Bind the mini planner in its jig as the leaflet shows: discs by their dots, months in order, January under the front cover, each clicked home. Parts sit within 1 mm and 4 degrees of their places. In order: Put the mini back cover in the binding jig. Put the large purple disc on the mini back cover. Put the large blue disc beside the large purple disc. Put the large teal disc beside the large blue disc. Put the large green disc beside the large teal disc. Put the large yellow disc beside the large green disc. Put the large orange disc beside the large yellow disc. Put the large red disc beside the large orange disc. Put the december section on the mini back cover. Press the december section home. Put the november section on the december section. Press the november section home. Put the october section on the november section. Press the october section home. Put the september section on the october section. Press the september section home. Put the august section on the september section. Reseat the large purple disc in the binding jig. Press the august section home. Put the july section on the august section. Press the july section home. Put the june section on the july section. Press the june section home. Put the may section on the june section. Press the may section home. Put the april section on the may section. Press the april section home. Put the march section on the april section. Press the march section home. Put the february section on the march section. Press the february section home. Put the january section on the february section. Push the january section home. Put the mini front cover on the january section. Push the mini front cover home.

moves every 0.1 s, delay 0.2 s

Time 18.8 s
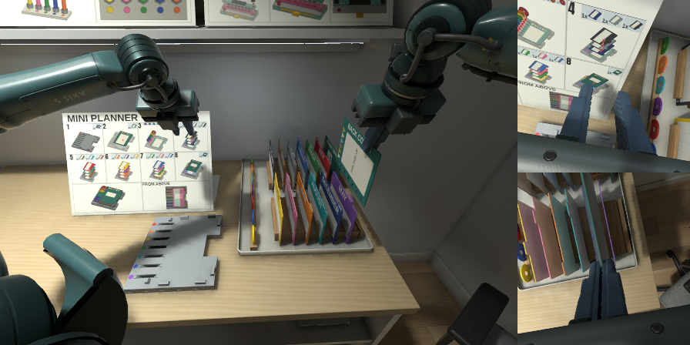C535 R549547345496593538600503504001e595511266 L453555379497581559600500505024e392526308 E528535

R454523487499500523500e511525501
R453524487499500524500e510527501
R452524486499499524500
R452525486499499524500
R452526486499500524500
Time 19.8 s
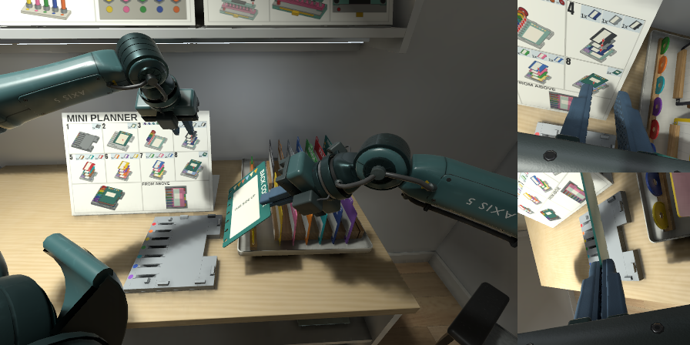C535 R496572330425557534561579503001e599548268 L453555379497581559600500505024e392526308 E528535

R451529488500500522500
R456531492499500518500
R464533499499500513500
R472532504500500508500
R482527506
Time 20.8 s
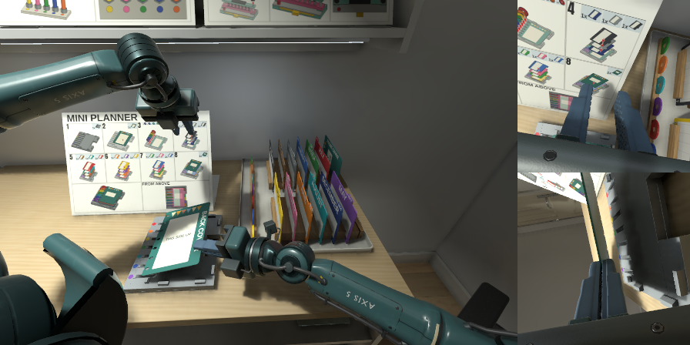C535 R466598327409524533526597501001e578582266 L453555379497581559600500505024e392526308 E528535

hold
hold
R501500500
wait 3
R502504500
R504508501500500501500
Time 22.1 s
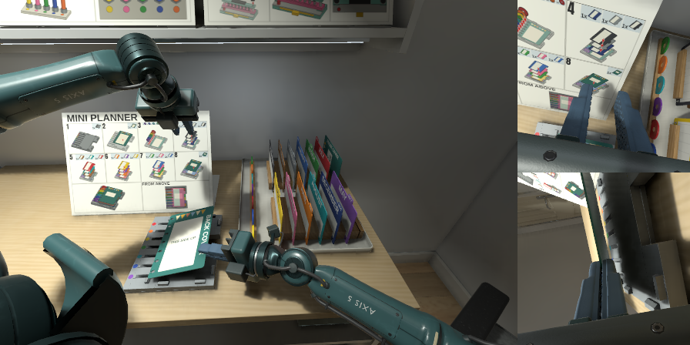C535 R468603328409523533525597501001e576588262 L453555379497581559600500505024e392526308 E528535

R500503500500500500522
hold
hold
hold
hold
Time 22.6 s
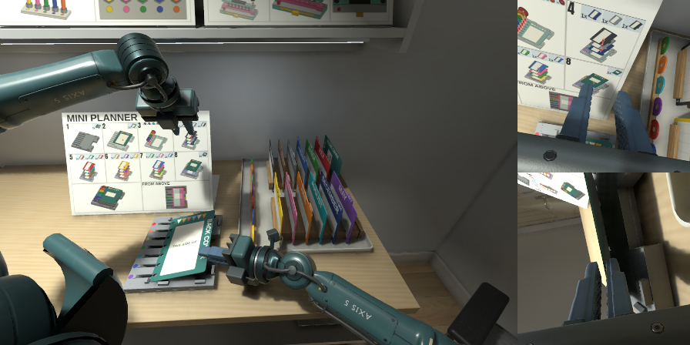C535 R468605328409523533525597501017e576589261 L453555379497581559600500505024e392526308 E528535

hold
hold
R500500500500500498500
R500501500500500495500
R499503500501500488500
R499505500501500480500
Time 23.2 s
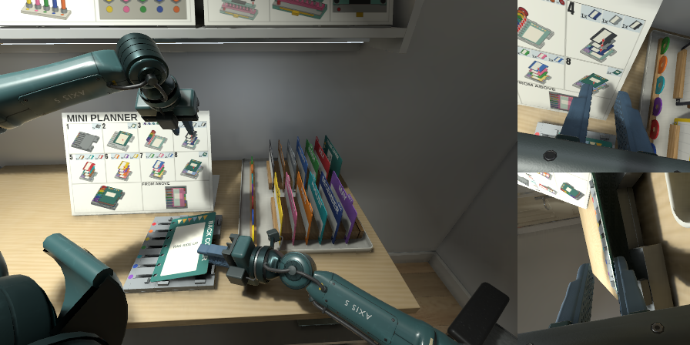C535 R468605328409525533527596501023e577586263 L453555379497581559600500505024e392526308 E528535

R501505500501500476500
R502505501501500476500
R506504502501501482500
R509502501500501492500
R512501500500500498500
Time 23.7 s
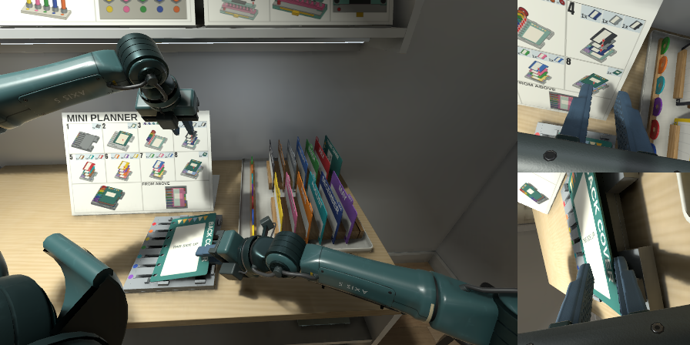C535 R468608328424556534560580504023e576566276 L453555379497581559600500505024e392526308 E528535

R512500501
R509494501
R504487500
R508481502499500498500
R515478505499500495500
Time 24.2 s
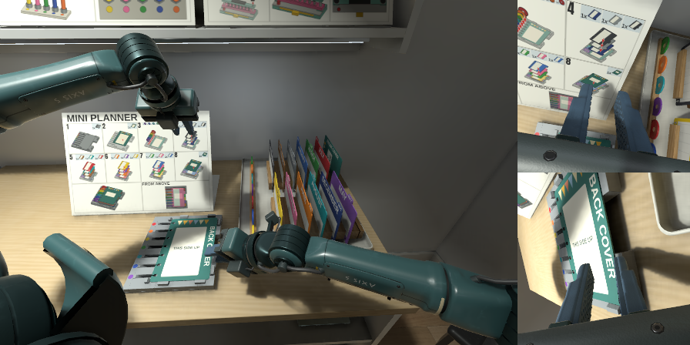C535 R473606328427558534563577503023e580564275 L453555379497581559600500505024e392526308 E528535

R526474509500500491500e514467503 L502502500
R538471513500500487500 L504504501
R546469516500500485500 L511511504
R549467517500500484500 L520520507
R551468518500500483500 L530530510
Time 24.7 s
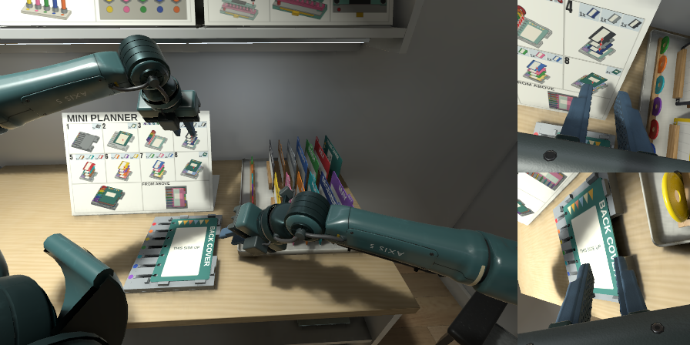C535 R487592333437569534575566503023e587547276 L455556379497581559600500505024e393525309 E528535

R552471518500500483500 L537538512
R555478519500500481500 L541541513500501500500
R558484521500500479500 L542542514
R560490522499500478500 L542543514
R561494522500500478500 L542543514
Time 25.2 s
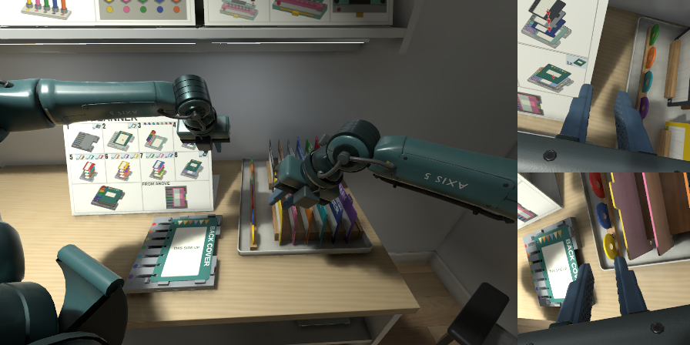C535 R519577344467588534594534504023e592530273 L475577386497581559600500504024e409520322 E528535

R554496520500500480500 L538537512
R545497516500500483500 L531530510
R530498511500500488500 L520519507
R515499506500500494500 L510510504500501500500
R505499502 L504503502
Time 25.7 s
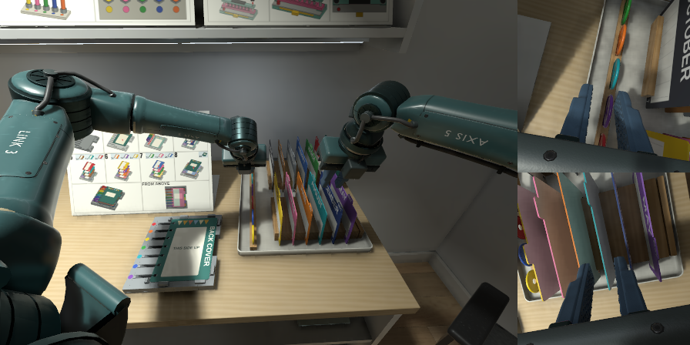C535 R544575353495594534600504504023e590523273 L493595391497581559600500504024e429525333 E528535

hold
hold
hold
L500505496
L500512492
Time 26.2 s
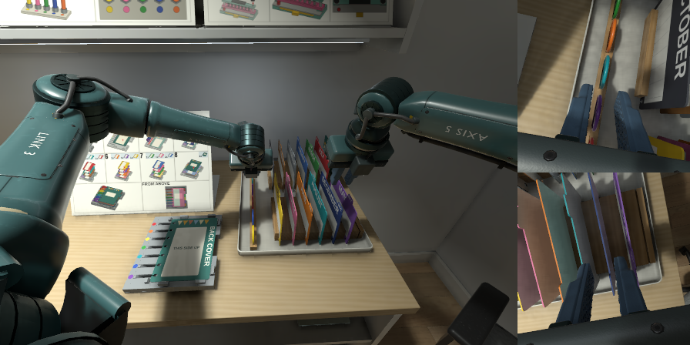C535 R547574354498594534600500504023e590523273 L494596392498581559600500503024e430525333 E528535

L501518491500500499500
L501521492e503507502
L501523494e504507502
L501523498e505513503
L500519500e501515502
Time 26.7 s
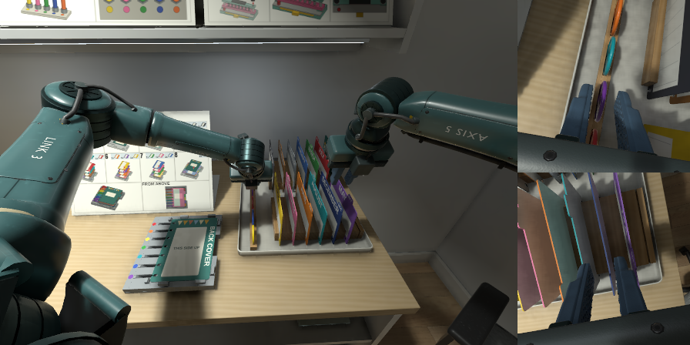C535 R547574354498594534600500504023e590523273 L495606388499581559600499503024e431528334 E528535

L499513500501500500476e499513501
L499506500
hold
hold
hold
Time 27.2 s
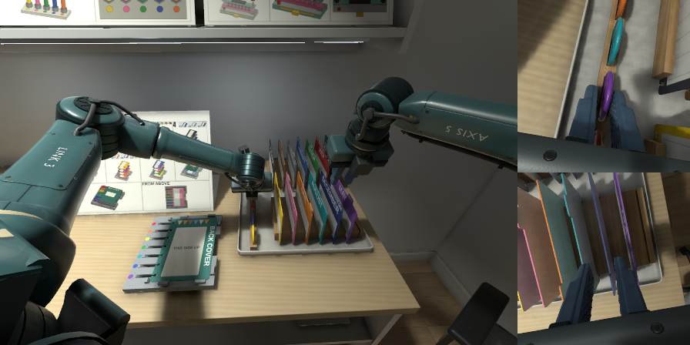C535 R547574354498594534600501504023e590523273 L495612388499580559600499503005e431534335 E528535

hold
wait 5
L500498500
L500494500
L500482500
L499471500
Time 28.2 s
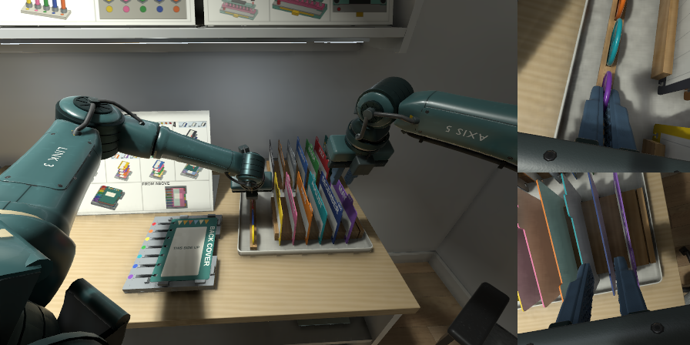C535 R547574354498594534600501504023e590523273 L495611388498580559600499504004e431533335 E528535

L498468497499502500500
L494471493499505500500
L486481483500512500500
L477492472500519500500e453498478
L468500462500526500500e437510465
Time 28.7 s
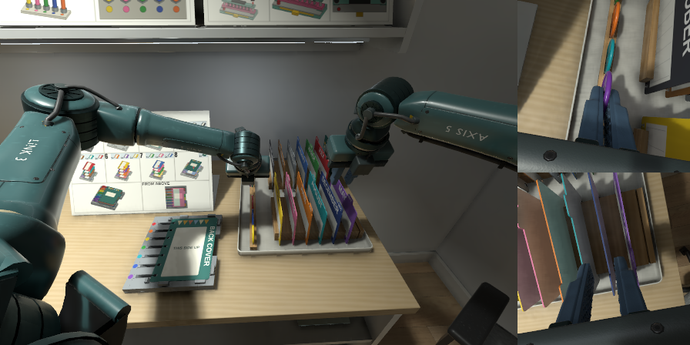C535 R547574354498594534600501504023e590523273 L491596384504581559600500494004e421528330 E528535

L464502457500530500500e430522452
L462502454500531500500
L463502453500531500500
L465502454500530500500
L465501456500529500500e465520429
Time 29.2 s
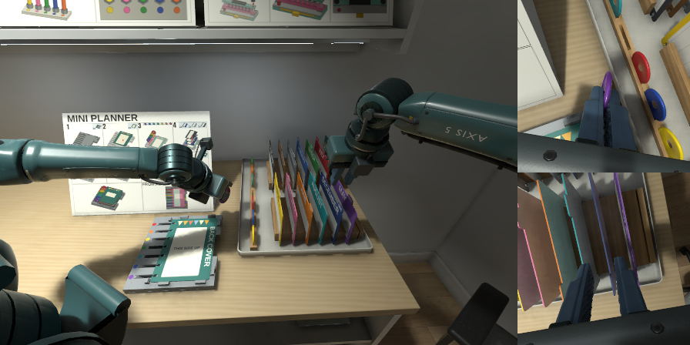C535 R547575354498594534600501504023e590523273 L472597361533581549583500444004e387539302 E528535

L464501456500528500500
L463501455500527501500
L464501454500527501500e491509437
L463502451499529501500e497509442
L465501453499528500500e502509451
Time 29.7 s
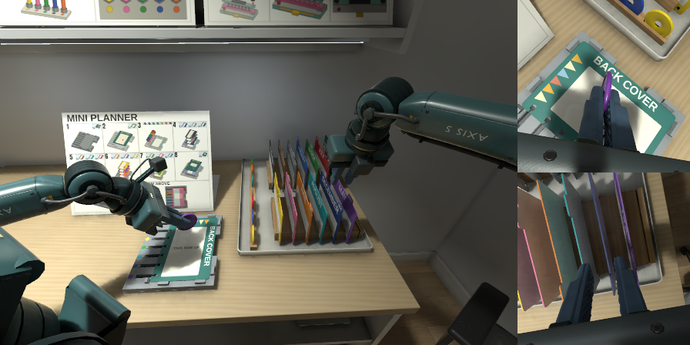C535 R547574354498594534600501504023e590523273 L453597336553581526543501410004e375546265 E528535

L468501458499525500500e504507461
L476501470499518500500
L485501483499511500500
L493501493499505501500
L497500498
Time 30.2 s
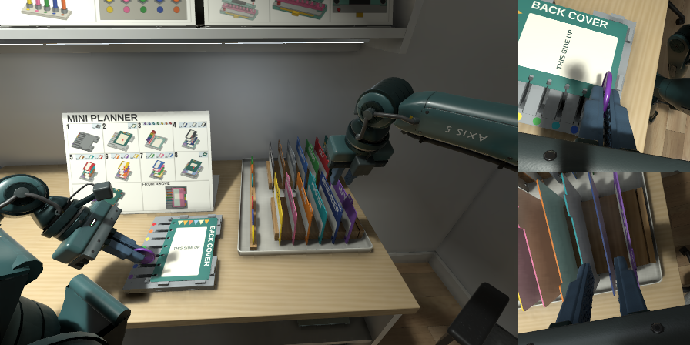C535 R547574354498594534600501504023e590523273 L439597318559580504506501400004e376549246 E528535

hold
hold
L500501500
L499506501
L498512502
L497519502500501499500
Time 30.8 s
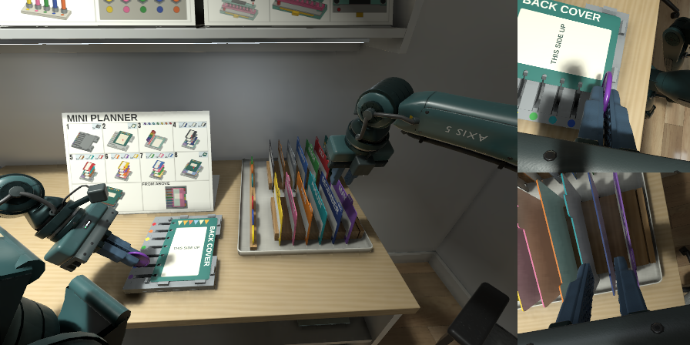C535 R547574354498594534600501504023e590523273 L438597317559581503505500400004e376549246 E528535

L498524502
L499523502e500504506
L500519501e500504504
L501516500e500503503
L502514499e500502503
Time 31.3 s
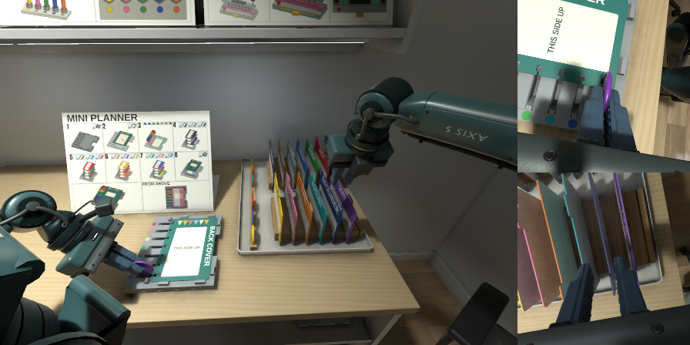C535 R547574354498594534600501504023e590523273 L437609318559580502504500400004e376550248 E528535

L502512500
L503515500
L503516500
hold
L503515500
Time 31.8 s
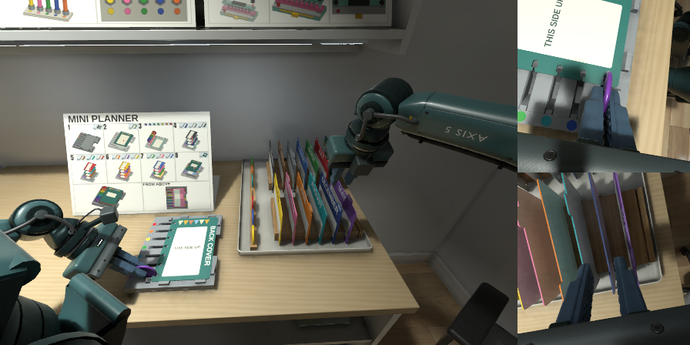C535 R547574354498594534600501504023e590523274 L437611319561580503504501400004e376551250 E528535

L502513500
L501507500
L500501500
L500498500
L499496500
L499496500
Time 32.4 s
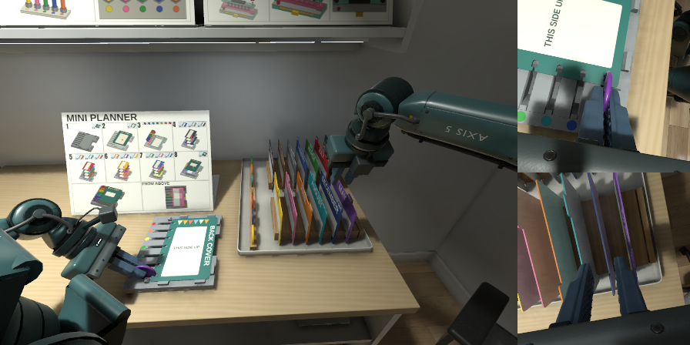C535 R547574354498594534600501504023e590523273 L437610318559580502504500400004e376550248 E528535

L500498500
hold
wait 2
L500502500
L500503500
L500503500
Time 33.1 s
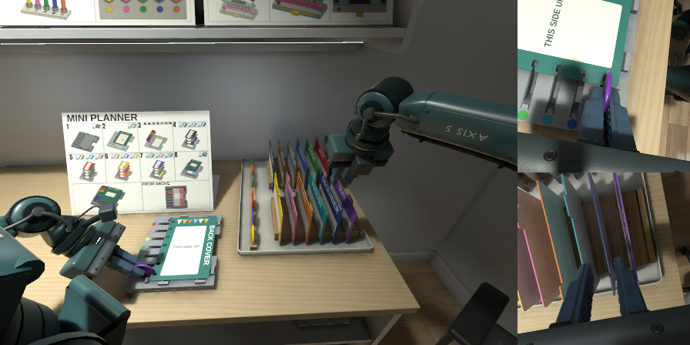C535 R547574354498594534600501504023e590523273 L437610318559581502504500400004e376550248 E528535

L500502500500500500511
hold
hold
hold
L500499500
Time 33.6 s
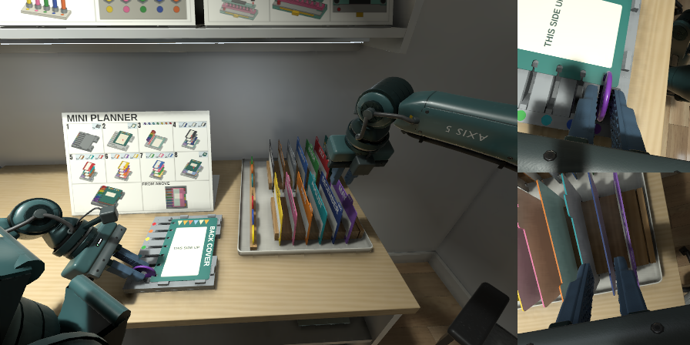C535 R547574354498594534600501504023e590523273 L437610318559580502504500400015e376550249 E528535

L499496500
L500491500e501502498
L501480502500499500500e501501498
L504470505500497500500e500499499
L511473515500490500500e499497508
L520482527499483500500e497497520
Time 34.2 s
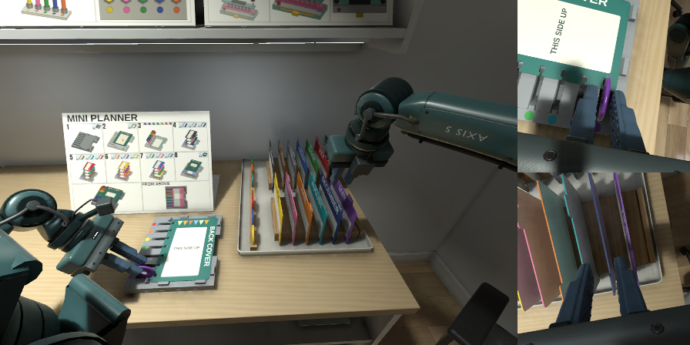C535 R547574354498594534600501504023e590523273 L438602319559581504506500400015e376550248 E528535

L528492540499476500500e496494534
L532500548500471500509e498491546
L533503548500470500500e501488553
L532503545500471500500e506489557
L532502539501472500500e511493556
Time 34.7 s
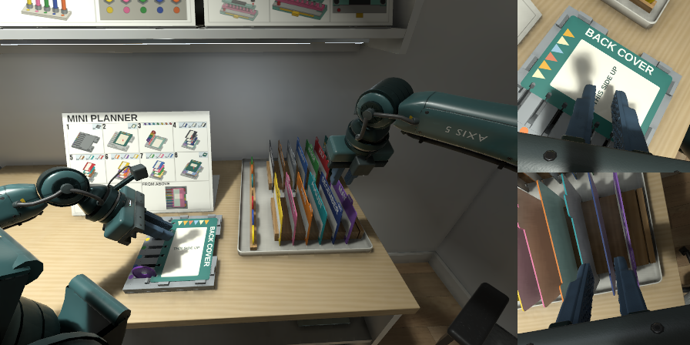C535 R547575354498594534600500504023e590523273 L452598340551581528549499413024e375546268 E528535

L533502532501473500500
L534501525500474500500
L536501517500473500500
L538499512500472500500
L541499508500471499500
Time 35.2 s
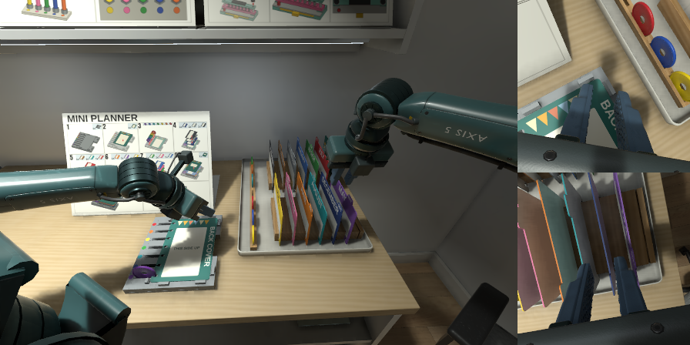C535 R547575354498594534600500504023e590523273 L471599356530581549585500447024e386540300 E528535

L544498506500469499500
L542498504500471500500
L536499502500476500500
L523499501500484500500
L512500500500492500500
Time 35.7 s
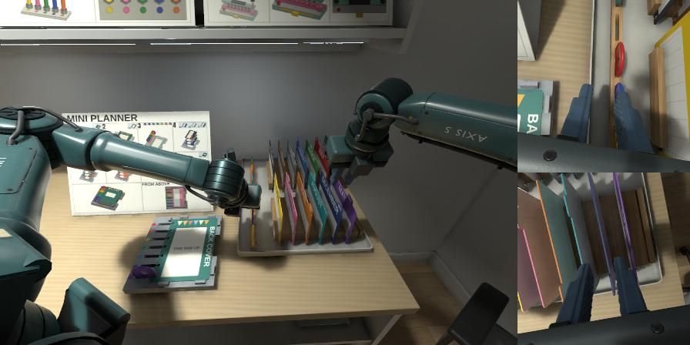C535 R547575354498594534600501504023e590523273 L493598359502581559600500496024e418534330 E528535

hold
L501500500
hold
hold
L500507500
L500514501501499499500
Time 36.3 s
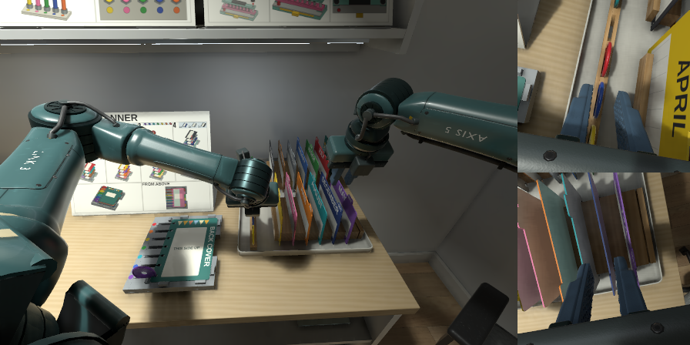C535 R547575354498594534600501504023e590523273 L496598359498581559600500503024e424534332 E528535

L500519501
L500521500e505506502
L500522500
L500520500
L500514500
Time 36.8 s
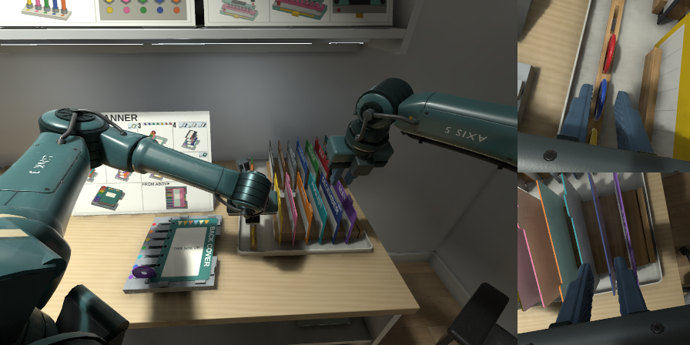C535 R547575354498594534600501504023e590523273 L496607359498581559600499504024e426538333 E528535

L500507500500500500476
L500503500
hold
hold
hold
